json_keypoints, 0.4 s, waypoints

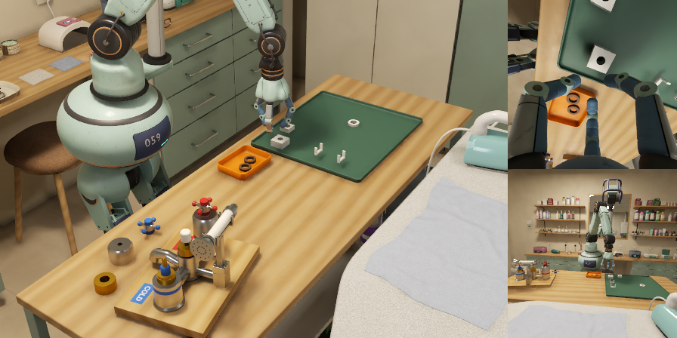R 381 187 82, 0 0 -100, 99 -13 0, 38, tips 0 -27 146, 23 14 146, -23 13 146. Base. Camera 1329 -1171 996, -51 67 -54, 81 59 -2
{"arm": {"points": [381.4, 187.1, 202.0, 352.7, 190.9, 82.0, 410.0, 183.4, 82.0], "thumb": [0.0, -27.0, 146.5], "index": [23.5, 13.5, 146.4], "middle": [-23.0, 13.1, 146.3]}, "base": [0.0, 0.0, 0.000]}

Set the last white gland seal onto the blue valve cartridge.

{"arm": {"points": [396.9, 220.2, 200.1, 365.5, 224.3, 80.1, 428.4, 216.2, 80.1], "thumb": [0.0, -30.0, 146.5], "index": [25.5, 14.6, 146.4], "middle": [-26.0, 15.1, 146.3]}, "base": [0.0, 0.1, 0.000]}
